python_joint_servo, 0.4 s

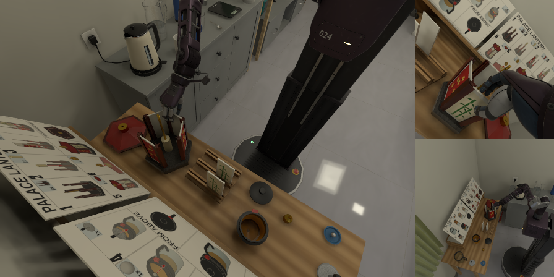R joints 82 70 -119 105 22 -27 73, 494 -308 176, 13 -1 -99, 98 16 13, 29, tips 12 19 104, 20 60 105, 5 61 106, -8 33 53, -18 33 49. Torso joints 832. Base. Camera 757 77 732, -41 -35 -84, -66 75 1
arm.servo_j([1.440, 1.228, -2.077, 1.824, 0.386, -0.465, 1.268])
arm.gripper.move(0.029)
arm.move_thumb(0.012, 0.019, 0.104)
arm.move_index(0.020, 0.060, 0.105)
arm.move_middle(0.005, 0.061, 0.106)
arm.move_ring(-0.008, 0.033, 0.053)
arm.move_little(-0.018, 0.033, 0.049)
torso.move(0.832)
base.move(0.000, 0.000, 0.000)

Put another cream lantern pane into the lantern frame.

arm.servo_j([1.520, 1.250, -2.100, 1.875, 0.480, -0.502, 1.192])
arm.move_ring(-0.008, 0.033, 0.055)
